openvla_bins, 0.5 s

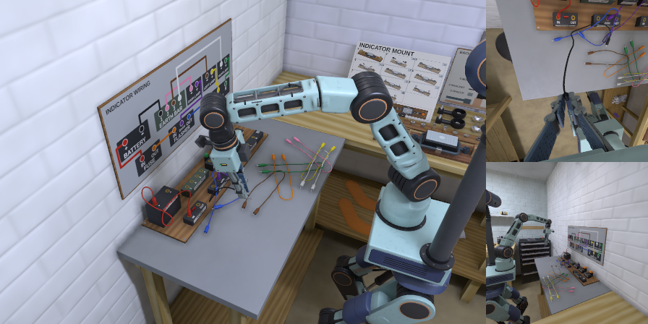R 0 77 1091, 24 69 69, 23 -72 65, 11. Base. Camera 1009, 0 -77 -63

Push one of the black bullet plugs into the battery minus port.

90 92 51 147 112 173 0 128 128 128
